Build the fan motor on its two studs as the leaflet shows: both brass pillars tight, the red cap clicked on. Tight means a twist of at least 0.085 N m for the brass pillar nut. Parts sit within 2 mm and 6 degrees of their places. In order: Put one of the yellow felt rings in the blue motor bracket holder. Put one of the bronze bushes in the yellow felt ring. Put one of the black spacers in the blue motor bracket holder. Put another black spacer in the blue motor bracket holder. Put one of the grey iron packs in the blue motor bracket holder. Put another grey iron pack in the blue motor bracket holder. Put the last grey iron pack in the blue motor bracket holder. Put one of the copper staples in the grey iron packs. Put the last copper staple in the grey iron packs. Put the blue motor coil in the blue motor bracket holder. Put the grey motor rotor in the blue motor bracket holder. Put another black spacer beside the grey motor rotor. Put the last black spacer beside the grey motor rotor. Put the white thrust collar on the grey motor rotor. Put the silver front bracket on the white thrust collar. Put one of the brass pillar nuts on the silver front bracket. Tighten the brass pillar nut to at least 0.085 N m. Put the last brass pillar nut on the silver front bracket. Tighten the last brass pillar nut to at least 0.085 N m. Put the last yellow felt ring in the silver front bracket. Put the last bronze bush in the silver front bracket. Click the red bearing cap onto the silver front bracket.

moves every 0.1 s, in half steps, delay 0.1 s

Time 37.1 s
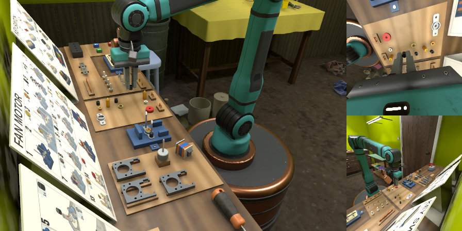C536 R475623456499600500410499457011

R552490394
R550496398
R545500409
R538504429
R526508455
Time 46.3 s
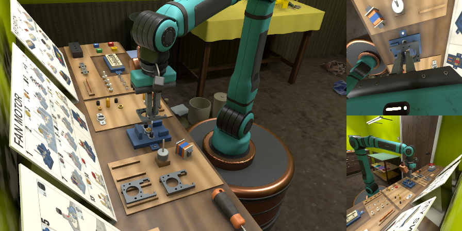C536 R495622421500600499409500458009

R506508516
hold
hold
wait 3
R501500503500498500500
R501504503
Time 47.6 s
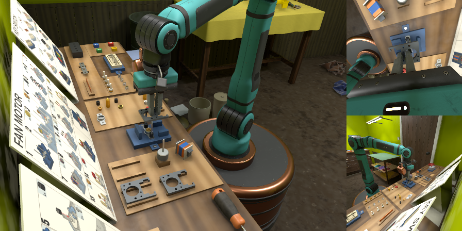C536 R496625424500600500410500457009

R503512499
R503514499
R503516499
R501514503
R498504508
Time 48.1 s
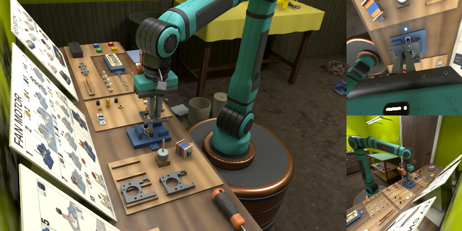C536 R496628423500600500410500457009

R499502506
R501506503
R501512503
R501518503
R501528503
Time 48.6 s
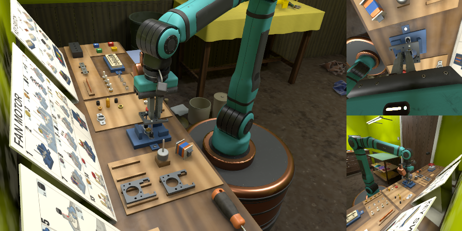C536 R496628424499600499410499457009

R501536503
R501542503
R503544504
R503536504
R503530504
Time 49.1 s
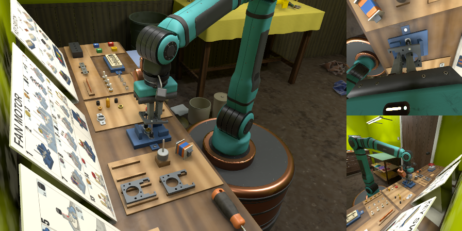C536 R496632423499600499410499457011

hold
hold
hold
R501508503
R503498504
R501488503
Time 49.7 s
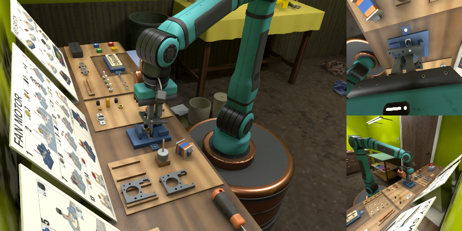C536 R496634423500600500410500457010

R501478503
R501468503
R501466503
R501468503
R501470503
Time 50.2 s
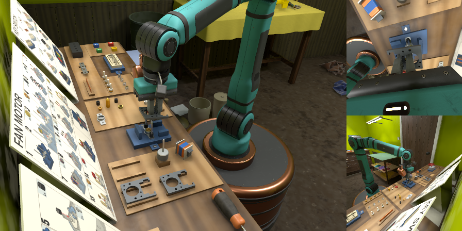C536 R496629424500600500410500457009

R501468503
R501470503
R502478501
hold
hold
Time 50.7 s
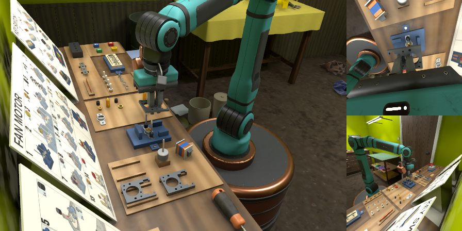C536 R496623424500600500410500457009

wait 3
R515498509
R532500517
R540506519
R534516516
R522538510
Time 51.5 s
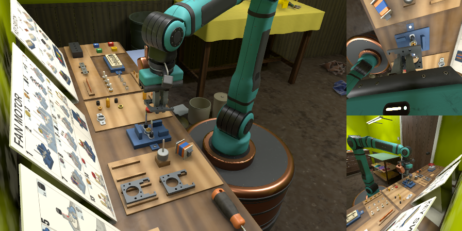C536 R500624426500600500410500457009

R511554505
R505558503
R502554501
R503540504
R501526503
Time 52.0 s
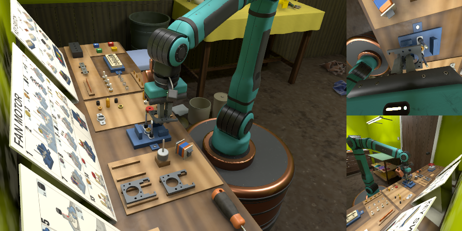C536 R503635427500600500410500457009

R501516503
R502512501
R502508501
R502504501
hold
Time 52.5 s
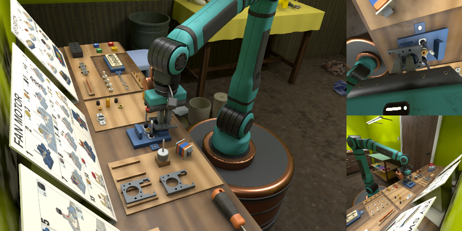C536 R503640427500600500410500457009

hold
hold
R501498503500502500514
R501498503500502500506
R501498503500500500500
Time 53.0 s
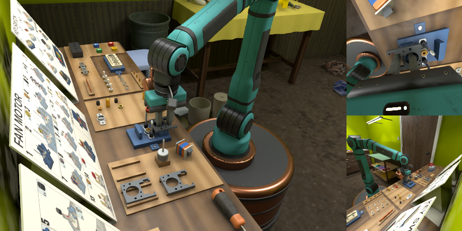C536 R503641427500600500409500458023

hold
R500492500
R500478500
R501460503500498500500
R501440503500494500500
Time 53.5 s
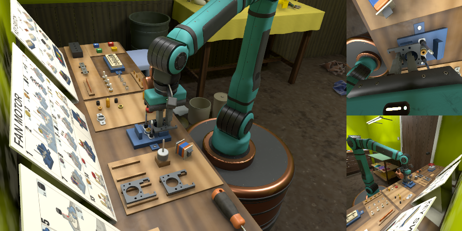C536 R503639427500600500410500457015

R501434503500476500540
R500444500500448500540
R500458500500426500540
R497468501500414500520
R493472499500412500500
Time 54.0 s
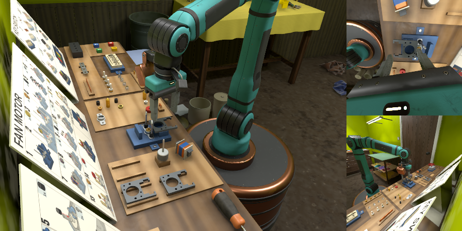C536 R503627427500600500429500429065

R489478496498412501500
R487488494498414501500
R487502495500414500500
R488516495500412500500
R491524497500412500500
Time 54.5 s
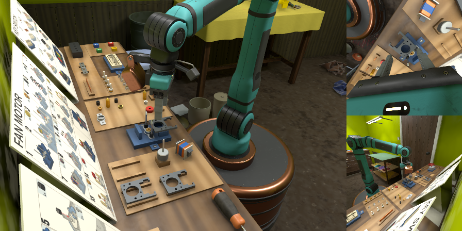C536 R500624426500600500491500400065

R496528500500422500500
R500532502500438500500
R500526502498458500500
R500514500
hold
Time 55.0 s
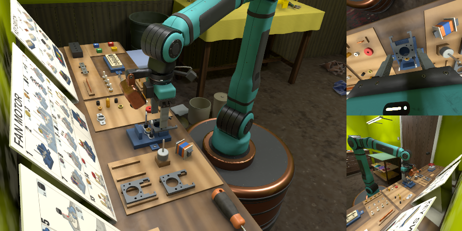C536 R499631425500600500541500409065

hold
R501498503500500500500
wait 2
R502504501
R502510501500502500500
R503516504
R501516503
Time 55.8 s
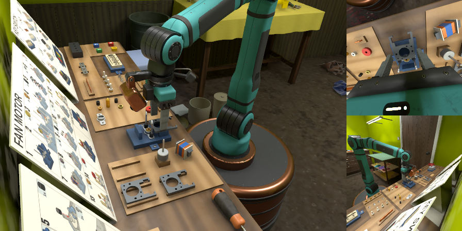C536 R499633425500600500542500409065

R501512503
R502510501
hold
R502502501
R501500503
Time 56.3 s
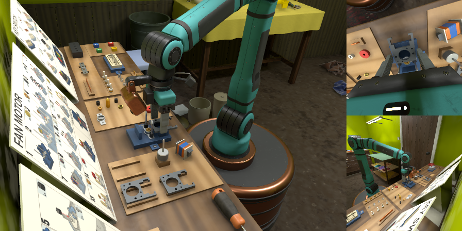C536 R499636425500600500542500409065

R501500503500500500481
hold
hold
hold
R502488501
R502470501
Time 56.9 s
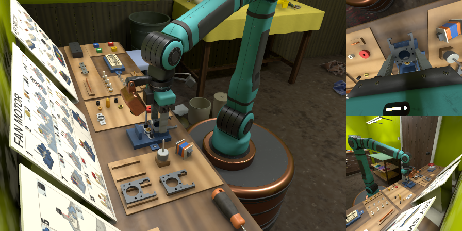C536 R499636425500600500542500409057

R499446502
R496426500
R490426498
R484440493
R476462489500498500500
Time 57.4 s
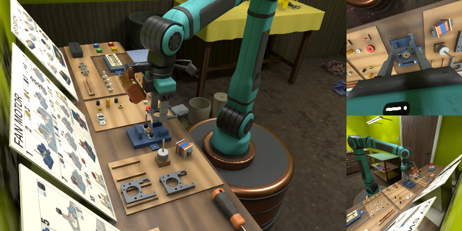C536 R498625425500600500542500409057

R469480486
R471498487
R480516491
R491520496
hold
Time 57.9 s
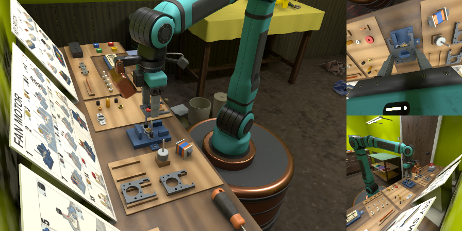C536 R492621422501600500542500409057

R501502503
hold
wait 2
R501500503
R501504503500498500500
R502506501
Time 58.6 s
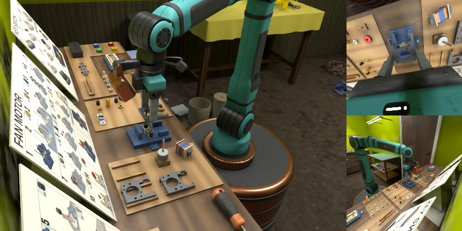C536 R492623422500600500542500409057

R502506501
R502506501
R501506503
R501508503
R502508501
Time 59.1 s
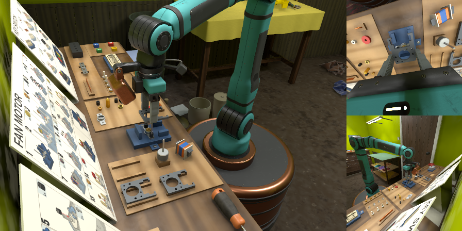C536 R492625422500600500543500410057

R502506501
R503506499
R500504504
R498502508
R499502506
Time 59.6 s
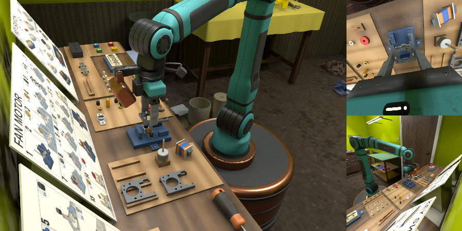C536 R492628422500600500543500410057

R501502503
hold
hold
hold
R501506503
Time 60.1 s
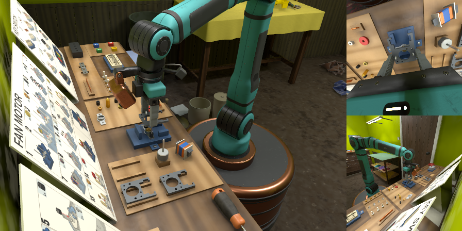C536 R492628422500600500543499410057

R501512503
R501520503
R501522503
R501522503
R501522503
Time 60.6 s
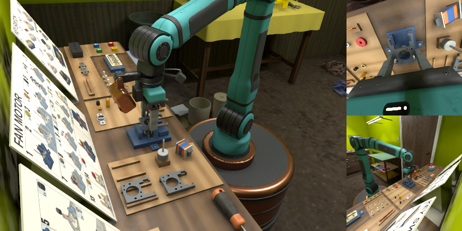C536 R492632422500600500543499410057

R501518503
R501514503
hold
hold
hold
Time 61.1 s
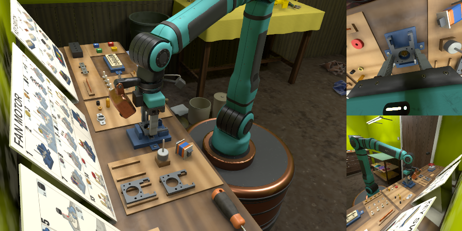C536 R492636422500600500543499410057

R501498503500500500514
R501498503500500500508
hold
hold
R499496502
R499484502
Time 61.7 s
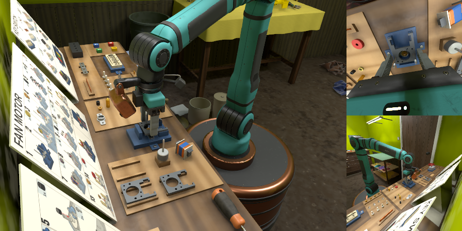C536 R492636422500600500543499410065

R502468501
R502444501
R502430501
R504432495
R506444487
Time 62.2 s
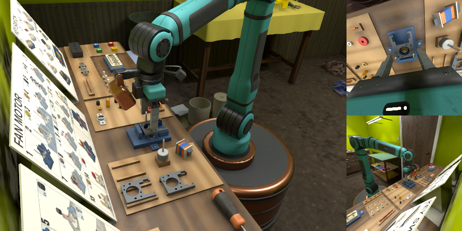C536 R492628422500600500543500410065

R511462472
R519476456
R529488430
R538494407
R543498392
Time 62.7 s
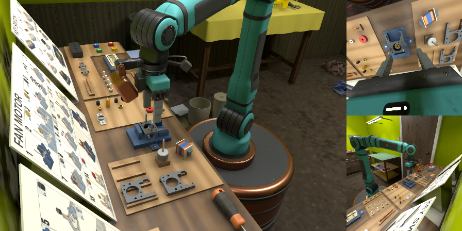C536 R495620414500600500543500410065

R546498385
R547500383
R546502385
R542516398
R534530414
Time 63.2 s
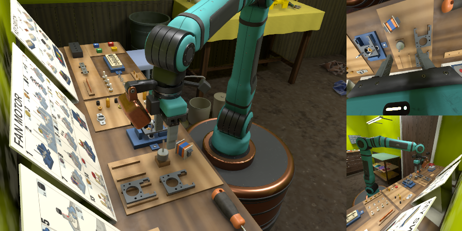C536 R505620388500600500543500410065

R524552441
R515566463496502498500
R509566482
R504556495
R502534501
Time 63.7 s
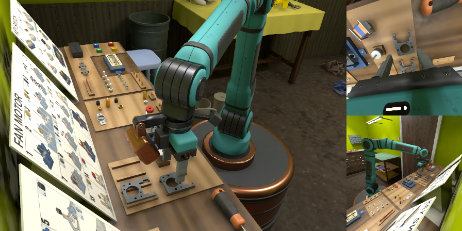C536 R510632374501600499543499410065

hold
hold
R499498502
hold
hold
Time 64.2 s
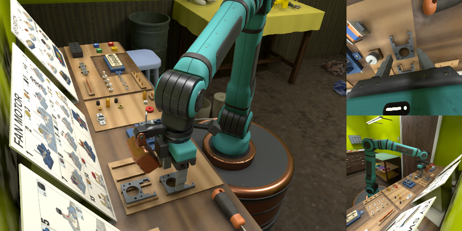C536 R511636374501600499543499410065

hold
R501502503
R501510503501500503500
R501514503
R499516502502500501500
R498512504
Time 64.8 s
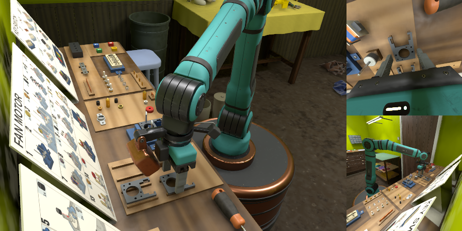C536 R511639374500600499543500410065

R500510504
R501506503
hold
hold
R501498503500500500481
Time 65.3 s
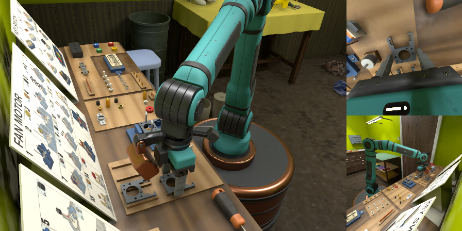C536 R510641374500600500543500409065

hold
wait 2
R501494503
R501478503
R500454504
R497428512
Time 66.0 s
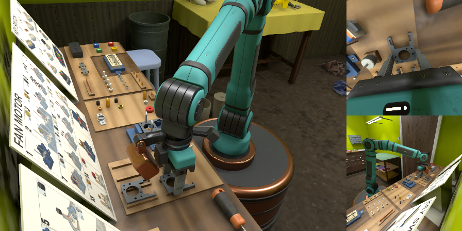C536 R510640374500600500543500409057

R492414523
R484418543
R477432564
R468454587
R462472604
